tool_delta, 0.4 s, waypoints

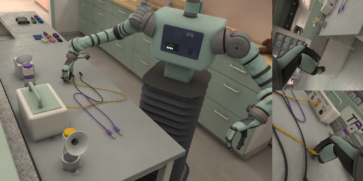R -311 693 1232, 0 100 0, -43 0 -90, 8, tips 12 29 104, 18 50 105, 4 50 105. L 403 558 633, -7 94 -33, 94 17 30, 26, tips 13 -20 104, 18 -58 105, 3 -59 105. Base. Camera 708, 6 51 86, 99 -11 0

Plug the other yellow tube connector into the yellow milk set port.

R500499502500500500501t500499500i501501500m500501500 L500500500500500500501t500501500i500500500m500500500 B500500500
